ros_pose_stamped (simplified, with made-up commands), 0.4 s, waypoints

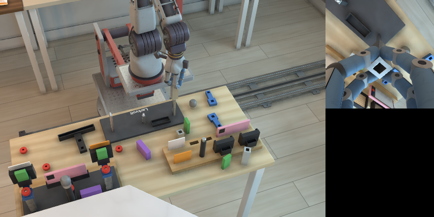R 630 23 211, -1 1 -100, -71 70 1, 0, tips 19 -7 146, 18 7 146, -18 7 146, -18 -8 145. Base. Camera 1684 -419 1311, -63 23 -74, 35 94 0
pose: {position: {x: 0.6300, y: 0.0232, z: 0.2107}, orientation: {x: 0.384, y: -0.923, z: -0.005, w: 0.005}}
gripper: {position: 0.0000}
thumb: {thumb_x: 0.0189, thumb_y: -0.0069, thumb_z: 0.1457}
index: {index_x: 0.0184, index_y: 0.0071, index_z: 0.1459}
middle: {middle_x: -0.0184, middle_y: 0.0068, middle_z: 0.1458}
ring: {ring_x: -0.0184, ring_y: -0.0082, ring_z: 0.1454}
base: {forward: 0.0000, left: 0.0000, turn_left: 0.000}

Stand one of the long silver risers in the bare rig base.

pose: {position: {x: 0.6297, y: 0.0229, z: 0.2044}, orientation: {x: 0.383, y: -0.924, z: -0.004, w: 0.005}}
thumb: {thumb_x: 0.0180, thumb_y: 0.0041, thumb_z: 0.1404}
index: {index_x: 0.0184, index_y: -0.0107, index_z: 0.1370}
middle: {middle_x: -0.0184, middle_y: -0.0108, middle_z: 0.1369}
ring: {ring_x: -0.0184, ring_y: 0.0079, ring_z: 0.1372}
